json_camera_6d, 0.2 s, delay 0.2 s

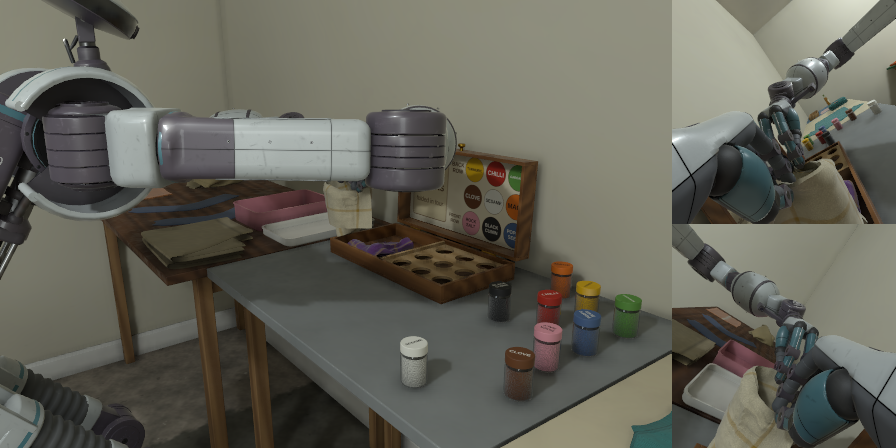R 61 -97 1474, -18 73 66, -40 -67 63, 0, tips 22 57 150, 31 68 153, 6 68 153. L 11 -124 1552, 43 88 -20, -52 42 75, 0, tips 22 -54 151, 32 -69 154, 6 -67 152. Base. Camera 497, -4 -96 -28
{"right": {"position": [0.061, -0.097, 1.474], "rotation": [-0.900, 0.148, -0.410, -0.396, -0.670, 0.628], "gripper": 0.000, "thumb": [0.022, 0.057, 0.150], "index": [0.031, 0.068, 0.153], "middle": [0.006, 0.068, 0.153]}, "left": {"position": [0.011, -0.124, 1.552], "rotation": [-0.742, 0.215, -0.635, -0.519, 0.416, 0.747], "gripper": 0.000, "thumb": [0.022, -0.054, 0.151], "index": [0.032, -0.069, 0.154], "middle": [0.006, -0.067, 0.152]}, "base": [0.000, 0.000, 0.000]}

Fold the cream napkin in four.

{"right": {"position": [0.054, -0.108, 1.516], "rotation": [-0.835, 0.179, -0.520, -0.489, -0.675, 0.553], "gripper": 0.000, "thumb": [0.024, 0.075, 0.141], "index": [0.030, 0.052, 0.146], "middle": [0.007, 0.061, 0.150]}, "left": {"position": [0.012, -0.130, 1.583], "rotation": [-0.816, 0.189, -0.547, -0.430, 0.434, 0.792], "gripper": 0.000, "thumb": [0.024, -0.075, 0.141], "index": [0.030, -0.052, 0.147], "middle": [0.007, -0.062, 0.150]}, "base": [0.000, 0.000, 0.000]}
